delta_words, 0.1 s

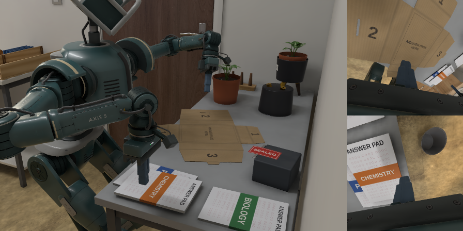R -72 474 727, -1 100 -1, -40 -1 -92, 0. L 140 422 1313, -9 91 -41, 18 -39 -90, 0. Base. Camera 569, 0 38 92, 100 -1 0

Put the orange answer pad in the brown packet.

R right 0 L left 11 down 15 near 36 tipnear 1 cw 5 tipleft 2 open 1 B500500500
